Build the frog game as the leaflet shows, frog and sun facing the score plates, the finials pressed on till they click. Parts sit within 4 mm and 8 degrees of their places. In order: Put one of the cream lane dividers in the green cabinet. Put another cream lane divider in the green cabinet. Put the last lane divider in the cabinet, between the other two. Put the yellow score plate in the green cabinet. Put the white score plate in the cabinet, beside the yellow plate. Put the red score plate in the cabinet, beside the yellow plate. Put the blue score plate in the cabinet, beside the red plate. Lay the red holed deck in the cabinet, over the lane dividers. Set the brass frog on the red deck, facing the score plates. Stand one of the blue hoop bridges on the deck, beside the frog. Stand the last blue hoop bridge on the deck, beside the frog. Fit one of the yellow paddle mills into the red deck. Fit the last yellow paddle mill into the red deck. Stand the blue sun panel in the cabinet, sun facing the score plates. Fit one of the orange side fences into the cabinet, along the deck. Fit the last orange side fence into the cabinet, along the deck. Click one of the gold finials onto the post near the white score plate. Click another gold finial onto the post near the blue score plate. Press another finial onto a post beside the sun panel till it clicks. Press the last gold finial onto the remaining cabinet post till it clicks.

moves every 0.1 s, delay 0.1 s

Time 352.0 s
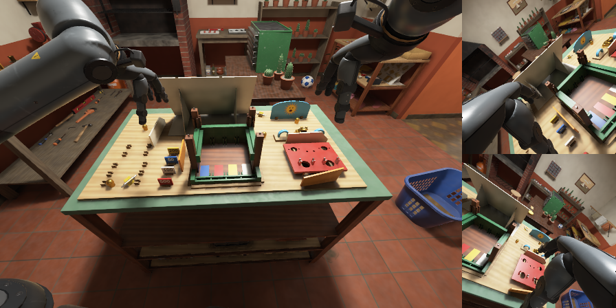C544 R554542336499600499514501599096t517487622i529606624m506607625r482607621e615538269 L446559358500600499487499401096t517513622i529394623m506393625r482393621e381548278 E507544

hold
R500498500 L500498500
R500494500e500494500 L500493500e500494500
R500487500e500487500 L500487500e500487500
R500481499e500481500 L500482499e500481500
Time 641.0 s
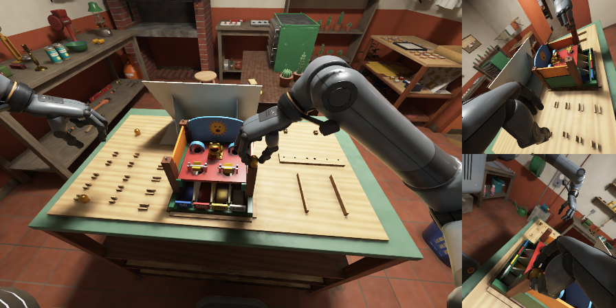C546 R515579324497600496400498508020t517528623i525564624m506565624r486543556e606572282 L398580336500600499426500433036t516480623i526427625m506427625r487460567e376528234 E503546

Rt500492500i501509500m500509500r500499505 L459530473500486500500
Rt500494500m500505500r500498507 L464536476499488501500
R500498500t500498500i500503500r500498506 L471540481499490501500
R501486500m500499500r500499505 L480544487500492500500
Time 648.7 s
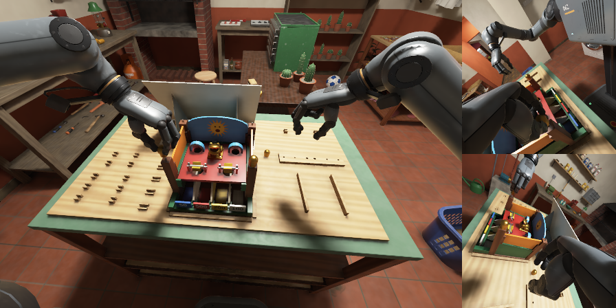C546 R552572341499600499418500557030t517524624i526570625m506570624r487540567e619563265 L456574328501600495400501508014t517470623i525440625m506439624r486457556e382518263 E503546

hold
L501503501498500502500
L501506502496500504500
L501507502
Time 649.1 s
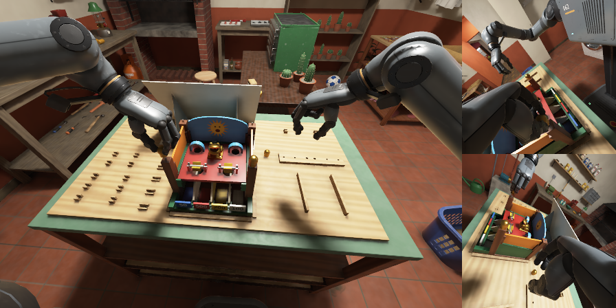C546 R552572341499600499418500557030t517524624i526570625m506570624r487540567e619563265 L456574328499600493400499508014t518470623i525440625m506439624r486457556e383517265 E503546

L501507501
L501506499
L500505499
L500504500
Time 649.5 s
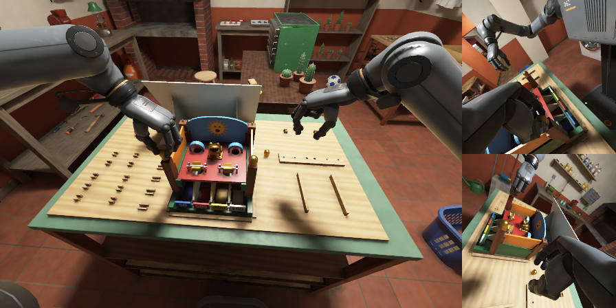C546 R552572341499600499418500557030t517524624i526570625m506570624r487540567e619563265 L456577328497600492400498508014t518470623i525440625m506439624r486457556e383518266 E503546

L500502500
hold
hold
hold
hold
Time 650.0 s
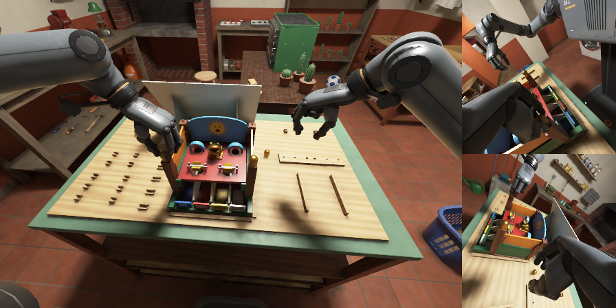C546 R552572341499600499418500557030t517524624i526570625m506570624r487540567e619563265 L456578328497600492400498508014t518470623i525440625m506439624r486457556e383518266 E503546

hold
L500505500
L500510500
L500514500
L500518500t507453473m500521489
L500518500t506452472i498527487m500522488
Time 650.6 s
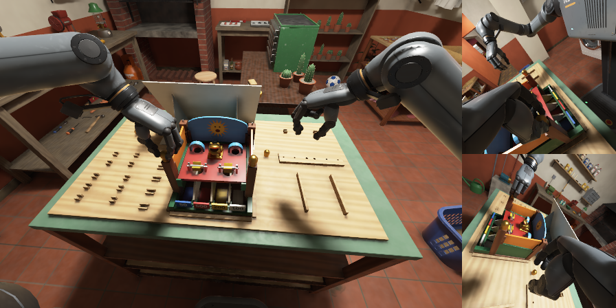C546 R552572342499600499418500557030t517524624i526570625m506570624r487540567e619564266 L456579329498600493400498508013t518470623i525441625m506440623r486457556e383518267 E503546

hold
L499517501
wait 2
L499512501
L499507501
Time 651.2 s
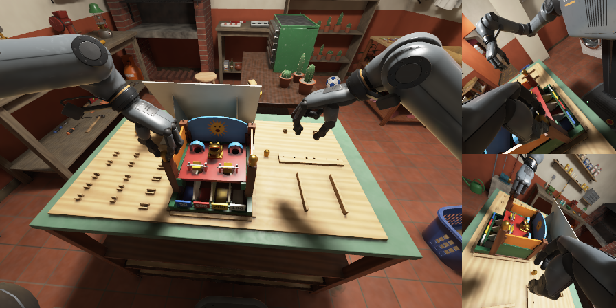C546 R552572342499600499418500557030t517524624i526570625m506570624r487540567e619564266 L456579329498600494400498508013t518471623i525442624m506441623r486457556e383519267 E503546

L499502501
L500498501
L500497501499500500500
hold
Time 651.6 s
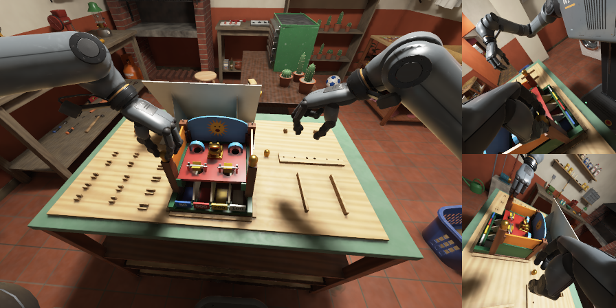C546 R552572341499600499418500557030t517524624i526570625m506570624r487540567e619563265 L456579328498600492400498508013t517470623i525441625m506440624r486457556e383518266 E503546

hold
R498497506500503500500t500498500i500502500m500502500 Lt505462482i498521491m500517491
R494496514500507500500t500497500i500503500m500503500 Lt501486496i499507497m500506497
R488507526500512500500t500497500 Lt500501500i500499500m500499500
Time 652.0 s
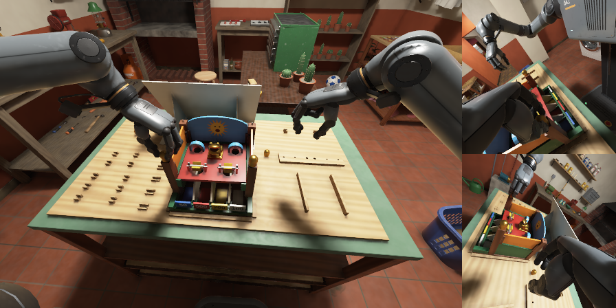C546 R552571343499600499419500559031t517523624i526571625m506571624r487540567e618563267 L456579328498600491400499508014t518471623i525441625m506440624r486457556e383518266 E503546

R483521537500516500500 Lt500501500i500499500
R481528542501518501500 Lt500501500i500499500m500498500
R481530542501519501500 L500500500t500501500i500499500m500498500
R483533538501517500500 Lt500504499i501494499m500494500r500501502
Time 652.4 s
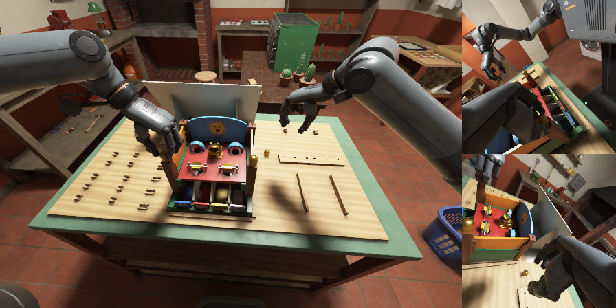C546 R545580359499600498436501577035t517521624i526573625m506573625r487540567e611567277 L456578328498600491400498508019t518474624i525438625m506437624r486457556e383518266 E503546

R485535533501515500500 Lt499507499i501489499m500491500r500501505
R488539526501512500500 Lt499505500m500494501r500501505
R491541520501509500500 Lt499502500i500495500r500501505
R494542513501506500500 Lt500499500m500499500r500501505
